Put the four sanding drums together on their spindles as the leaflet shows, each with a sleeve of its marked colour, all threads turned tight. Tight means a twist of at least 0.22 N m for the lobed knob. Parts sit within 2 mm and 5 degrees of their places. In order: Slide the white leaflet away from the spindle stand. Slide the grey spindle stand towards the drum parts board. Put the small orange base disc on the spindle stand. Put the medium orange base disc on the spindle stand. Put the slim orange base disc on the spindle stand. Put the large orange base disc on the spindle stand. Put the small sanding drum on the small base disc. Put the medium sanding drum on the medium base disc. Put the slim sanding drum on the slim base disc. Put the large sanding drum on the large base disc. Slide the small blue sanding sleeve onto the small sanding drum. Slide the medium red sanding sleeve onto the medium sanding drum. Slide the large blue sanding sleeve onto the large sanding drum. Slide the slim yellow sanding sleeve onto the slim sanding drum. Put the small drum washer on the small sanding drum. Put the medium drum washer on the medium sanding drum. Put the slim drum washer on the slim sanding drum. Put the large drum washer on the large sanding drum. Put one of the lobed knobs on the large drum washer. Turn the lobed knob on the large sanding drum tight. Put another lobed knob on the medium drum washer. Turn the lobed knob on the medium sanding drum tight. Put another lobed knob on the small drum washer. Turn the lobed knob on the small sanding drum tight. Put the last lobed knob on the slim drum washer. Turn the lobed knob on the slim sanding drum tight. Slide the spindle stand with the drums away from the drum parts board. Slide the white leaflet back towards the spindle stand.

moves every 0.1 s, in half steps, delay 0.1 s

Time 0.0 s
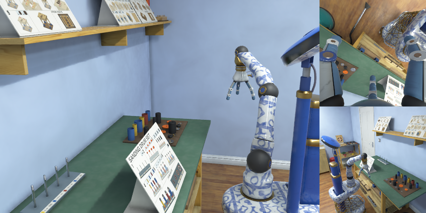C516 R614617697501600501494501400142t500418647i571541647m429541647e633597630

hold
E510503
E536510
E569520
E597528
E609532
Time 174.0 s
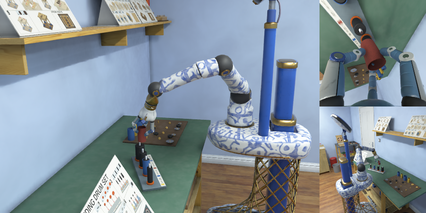C516 R476644625470591528430459559039t500473646i524513645m475514645e572559611

R501512485
hold
hold
hold
R500510500
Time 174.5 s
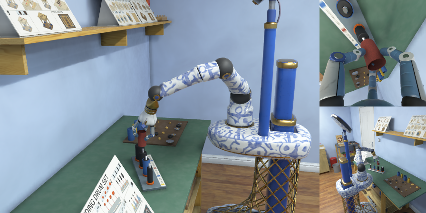C516 R477646621470591527430459559039t500473646i524513645m475514645e572562609

R500522500500500498500
R500528498501500496500
R501530498501500496500
R502528500
R500522500
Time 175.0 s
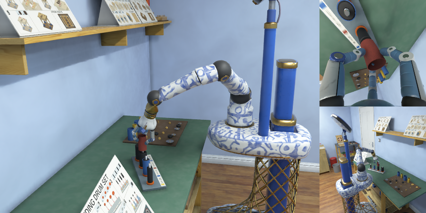C516 R477653620472592528429461559039t500473646i524513645m475514645e570564608

R500516500
R500512500
R500512500
R500514500
R500524500
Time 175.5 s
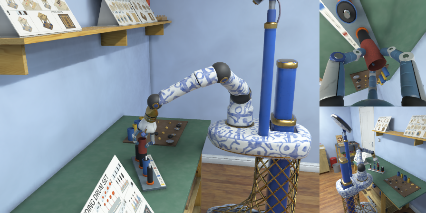C516 R477657620472592528429461559039t500474645i524514645m476514645e569566607

R500538500t500509497i486492495m514491494
R500550502e491530488
R500552502
R498556500
R498550500
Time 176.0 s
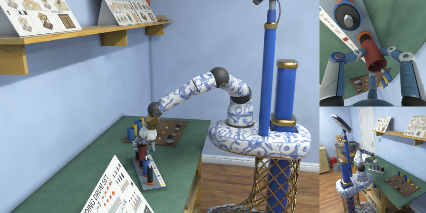C516 R477668620472592528429461559039t500474645i524514645m475513646e567572605

R500538500i487492495m516493494
R500528500t500506498i490494497m512495496
Rt500502500i496498499m504498499
R498506500t500499500i500501500m499500500
Rt500499500i501501500m499500500
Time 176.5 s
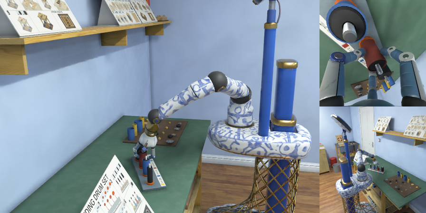C516 R477675620472592528429461559040t500474645i525514646m474513646e565576604

Rt500498500m499501500
Rt500498500i502501500m499501500
Rt500493500i505503500m496503500
Rt500490500i506504500m494505500
Rt500492501i505503500m495504500
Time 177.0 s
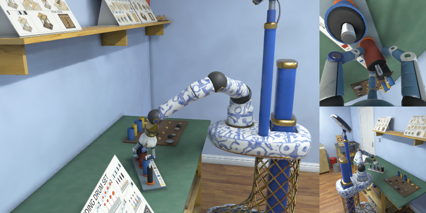C516 R477675620472592528429461559047t500470645i527516646m471515646e565576604

Ri504502500
R502488500
R502472500m500501500
R500456502
R500446502t500498500i501501500m499501500
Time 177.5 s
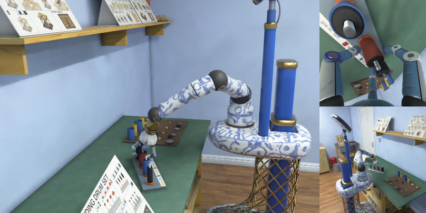C516 R477671620472592528429461559061t500462646i533519646m467519646e566575605

R499446502t500494500i505503500m495503500
R499450504
R495460522
R495468547
R491474572500496498500
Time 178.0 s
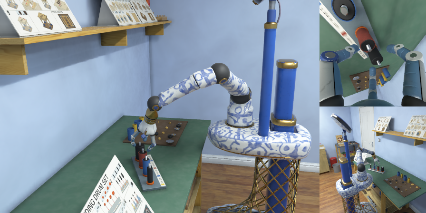C516 R476659623472592528429461559072t500456646i538522646m462522646e568567607

R487480592500494498500
R486484604499492496500e473468548
R485486609499490496500
R486490611499488494500
R484492613497488495500
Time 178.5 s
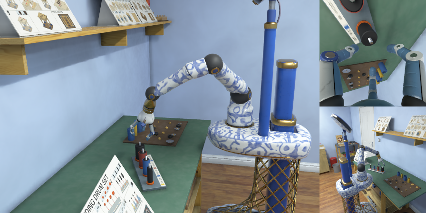C516 R473654646473593525425463555072t500456646i538522646m462522646e562558619

R484494613497488495500
R486494611499488494500
R486496611499486494500
R486498611499486494500
R484500611499486496500
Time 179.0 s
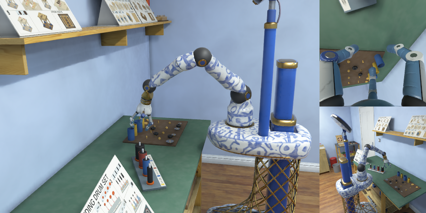C516 R469653678476595519416470545072t500456646i538522646m462522646e552553640

R486502611499488496500e466510572
R486502611497488495500e467516574
R484502611497486495500e467522578
R484504611499486494500
R486506611501486496500
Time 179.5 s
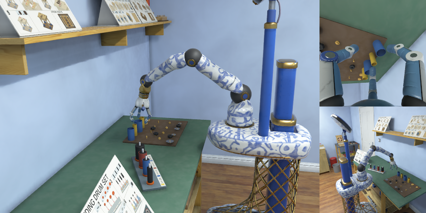C516 R465654708479597514409476535072t500456646i538522646m462522646e543556661

R486508611499486496500
R486510611499488496500
R484512611499490496500
R485514609500490498500
R487518600500494500500
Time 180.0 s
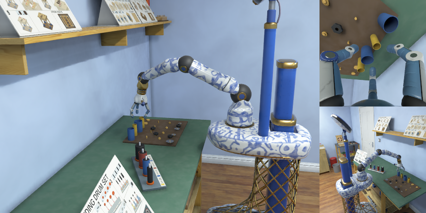C516 R462657737483598510405481524072t500456646i538522646m462522646e536568683

R488522587502496500500
R490524562
R493524541
R496516519
hold
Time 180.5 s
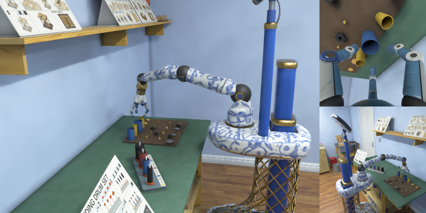C516 R460662754484598510404482521072t500456646i538522646m462522646e534584700

R500500500
hold
hold
R500506500
R500518500
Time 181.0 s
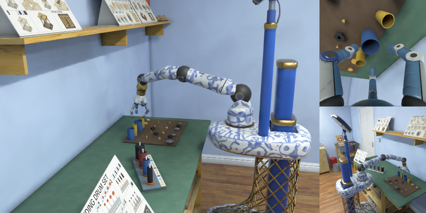C516 R460663755483598510404481521072t500456646i538522646m462522646e534584701

R500532500498500500500
R500540500
R500544500
R500542500
R500536500
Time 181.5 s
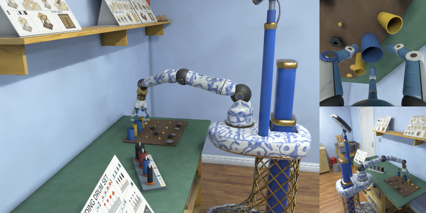C516 R460673755483598510404481522072t500456646i538522646m462522646e533588702

R500526500t500501500i499500500m501500500
R502514500t500507500i495497500m506497500
R502506500t500512500i490494500m510494500
Rt500512500i490494500m510494500
Rt500501500i498499500m502499500
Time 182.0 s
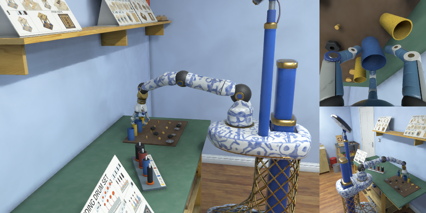C516 R460678755483598510404481522056t500465646i532518646m469518646e533591702

Rt500504499i494497499m506496499
Rt500510497i488493496m513493496
Rt500514496i484491494m517490494
R500488500t500512496
R500474500m515492494
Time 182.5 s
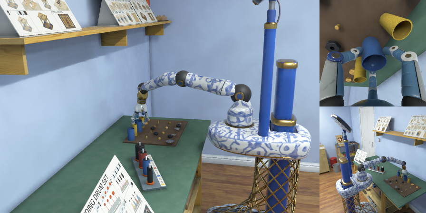C516 R460678755483598510404481522049t500468646i528516646m472516646e533591702

R500458500
R500448500i486492495
R500442492
R501438477e500460473
R505440453
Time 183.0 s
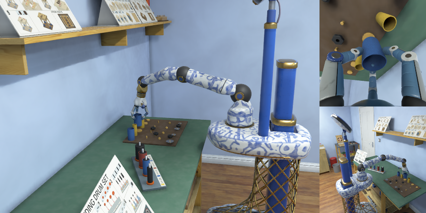C516 R460665754483598510404481522048t500468646i528516645m473516646e534585701

R510444430
R511450411
R511456403
R510464399
R510470397
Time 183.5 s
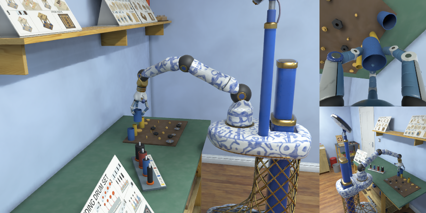C516 R461653736482598510404480521048t500468646i528516645m473516646e537567684

R512474396
R512476396
R512480396
R511482394e524476437
R511484394e524480437
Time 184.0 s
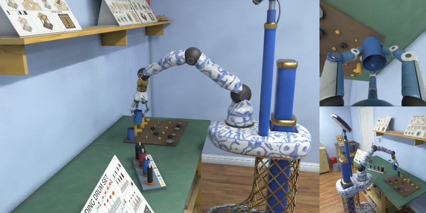C516 R465645705482598510404480521048t500468646i528516645m473516646e543555667

R511486394
R512490396
R511492394
R511494394
R511494394
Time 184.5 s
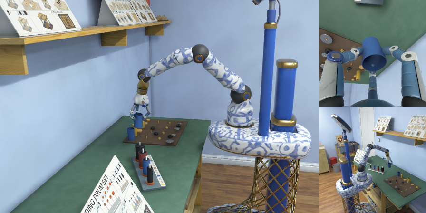C516 R467642677482598511404480522048t500468646i528516645m473516646e550550651

R511498394
R512502396
R510508407e515510453
R509512420
R506518439
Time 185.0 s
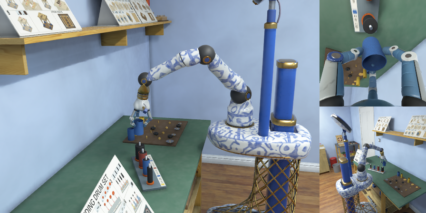C516 R470642653483598511404481522048t500468646i528516645m473516646e556550638

R503520462i485493495
R502516483
R501506494
hold
hold
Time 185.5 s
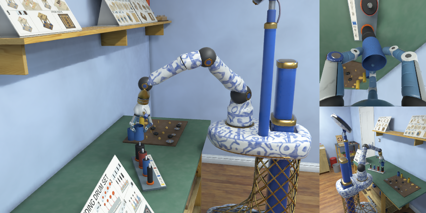C516 R471646643483598511404481522048t500468646i528516645m473516646e557552634

R500510500500498498500
R502522500
R502530501500500498500
R502532501499500496500
R500528500
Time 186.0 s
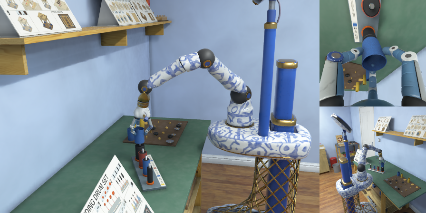C516 R471651643484598510404482521048t500468646i528516645m473516646e555554633

R500520500
R500514500
R500512500
R500512500
R502516500
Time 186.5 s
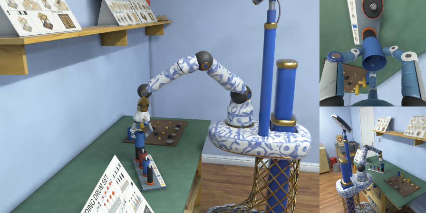C516 R471656643485598510404483521048t500469646i528516645m473516646e553556633

R500526500
R500540500
R500546502
R500554502
R500556502
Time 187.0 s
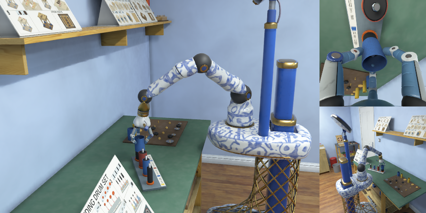C516 R471664643485598510404483521048t500469645i528517645m472516645e551559633

R500552500
R500536500
R500528500t500508498i490493497m511494497
R500514500t500503499i496497499m504498499
Rt500499500i500501500m499500500
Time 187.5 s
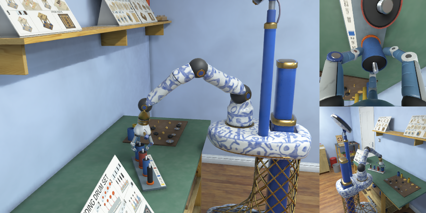C516 R471675643485598510404484521049t500469646i528518645m472516646e547565632

Rt500499500i501500500m499500500
Rt500498500i501500500m499501500
Rt500498500i502501500m499501500
Rt500494500i505502500m495503500
Rt500493500i507503500m493504500
Rt500494501
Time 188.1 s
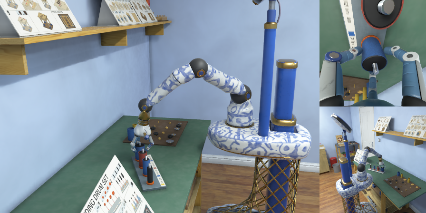C516 R471675643485598510404483521057t500464646i531520646m469518646e547565632

R500496500t500496501i503501501
R500484500
R500468500m499500501e511486495
R499454504e516480498
R497446513
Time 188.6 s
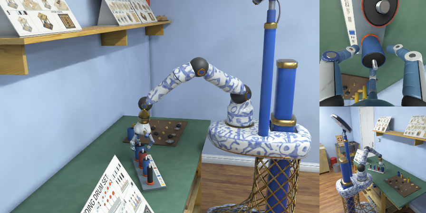C516 R471671643485598510404483521069t500458647i537522647m463521646e548563632

R493444532
R491446556t500504500i497498500m503499500
R486456578t500509500i492495500m508496500
R483464593t500502500i498498500m502499500
R481476601498500499500t500509498i488493497m512493497
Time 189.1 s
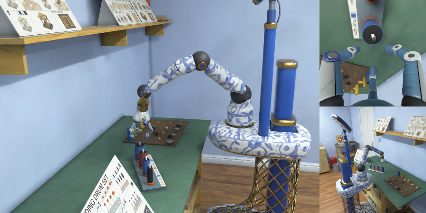C516 R469658654485598510404483521063t500461647i534520647m465520647e550556638

R482482603t500503500i497498500m503498500
R480488606t500505500i497498500m504498500
R482492605t500508498i491495497m509495497
R482496605500500500500t500518494i478487491m522487491e473518552
R482500605t500502500i497498500m503498500
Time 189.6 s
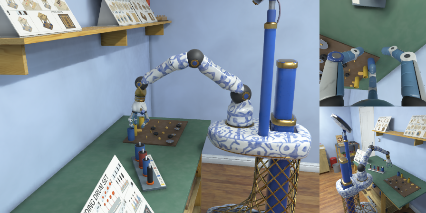C516 R465653681486599508403485521044t500470646i526515646m474515646e544556654

R482504603498500500500t500493503i509505504m492505504
R482506603
R480508606
R482512603500500500500t500498500
R481518601
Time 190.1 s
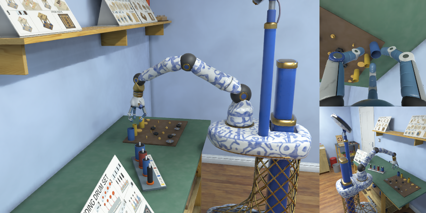C516 R460654709487599507403485521045t500469647i526515647m474515647e537564671

R483522599500500500500
R486524586
R488526569
R490526546
R494524526
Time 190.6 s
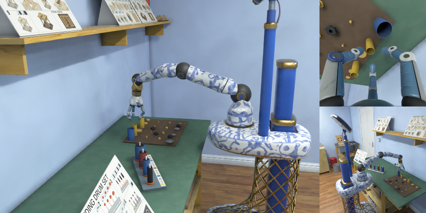C516 R456660733488599506403487521047t500469646i527516647m473516647e532579689

R498514511
hold
hold
hold
hold
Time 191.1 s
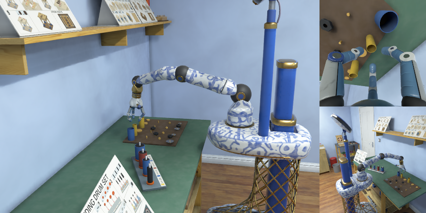C516 R455664736487599506403486521047t500469646i527516647m473516647e532582692

R500510500498500500500
R500522500
R498534500
R498540500
R500542502
R502540501
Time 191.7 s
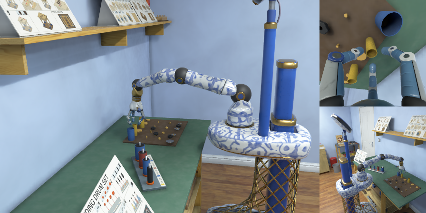C516 R455670736487599505403486521047t500469646i527516647m473516647e531586693

R500530500
R500522500t500502500i497498500m503498500
R500512500t500508500i492496500m508495500
Rt500512500i489494500m511493500
Rt500511500i493496500m505497500
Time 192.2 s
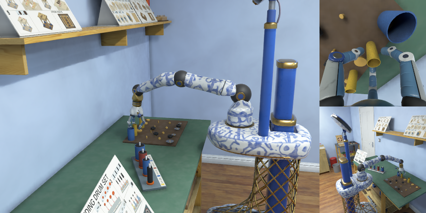C516 R455678736487599505403486521040t500471647i524514647m476514647e530590693

Rt500505500i495497499m505497499
Rt500502499i496497498m505497498
Rt500506497i490494495m511493495
R500496500t500511494i484491491m516491491
R500484500t500513494i483490491m517491491
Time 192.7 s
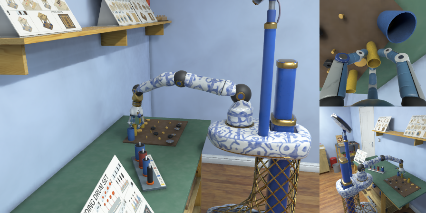C516 R455678736487599505403486521025t500479647i518510647m483510647e530590693

R500466500
R501450496
R503438489m515492492e505462480
R508430467
R513428441
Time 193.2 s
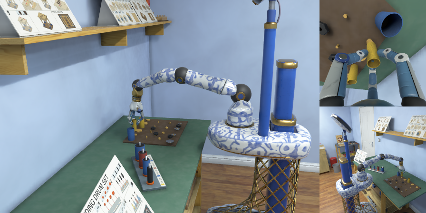C516 R455668736487599506403486521023t500480646i517510646m484509646e531584691

R517434420
R519444407
R521454398
R522462396
R523468393
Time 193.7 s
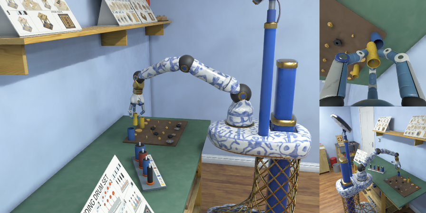C516 R459652715486599506403485521023t500480646i517510646m484509646e537564674

R523474391
R523478390e533468434
R523480391e534474436
R523482391
R523484391
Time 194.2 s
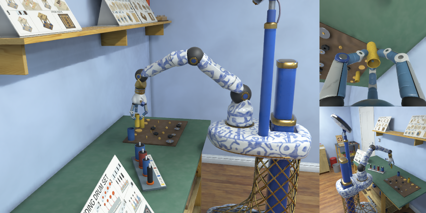C516 R465645686486599506403485521023t500480646i517510646m484509646e546553657

R523486391
R523488391
R523490391
R524492389
R523494390e529500450
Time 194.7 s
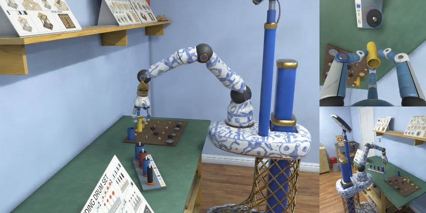C516 R470641660486599506403485521023t500480646i517510646m484509646e555548644

R523494390e527504448
R523496391
R523498391
R523500391
R523502390
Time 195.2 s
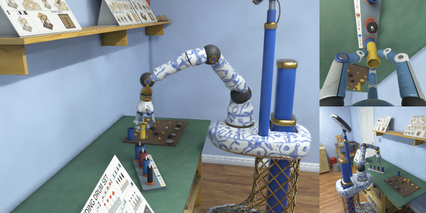C516 R477640628487599507403485521023t500480646i517510646m484509646e562549631

R523504391
R523506391
R523508391
R522510394
R520514405
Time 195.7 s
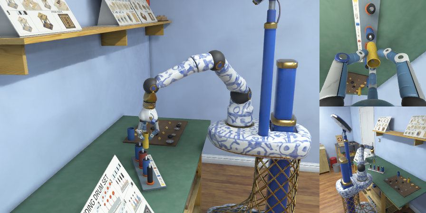C516 R483641598487599507403485521023t500480646i517510646m484509646e565555620

R517518420e506538464
R513520443
R508520465
R503512485
Rt500513494i485490492
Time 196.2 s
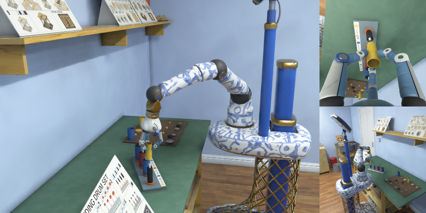C516 R487646579487599507403485521023t500480646i517510646m484509646e566564611

hold
hold
R500508502
R500518502500500498500
R500524500499500496500
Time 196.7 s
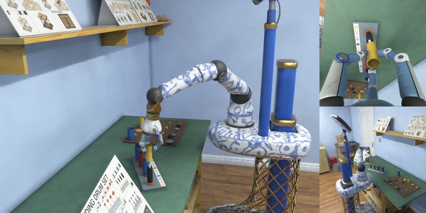C516 R487648579487599507403485521023t500480646i517510646m484509646e566564611

R500524500497500495500
R500524500
R499524502
R500520500500500498500
R500516500
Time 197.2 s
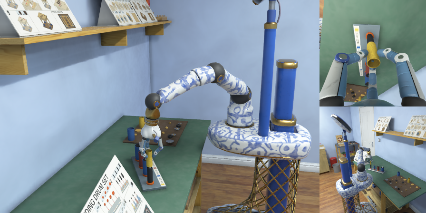C516 R487654579490599505403489521023t500480646i517510646m484509646e563567611

R500514500
R500514500
R500520502
R500530502
R500542500
